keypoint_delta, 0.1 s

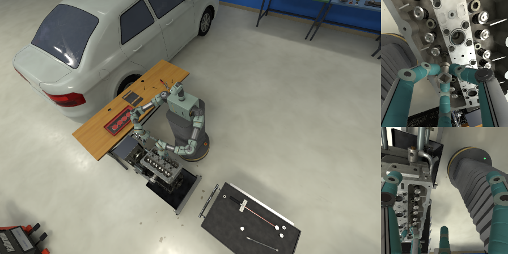R -563 1491 729, 14 99 6, 75 -14 65, 142, tips 0 -82 147, 71 41 147, -71 41 147. L -411 1553 547, -9 98 -15, -40 -17 -90, 18, tips 0 17 146, 15 -9 146, -15 -8 145. Base. Camera 2515, -7 87 49, 100 9 0

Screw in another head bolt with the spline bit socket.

R500500500501499500501500500i499500500m500500499 L501499500495504522504498479t500490495i490508494m513506493 B500500500
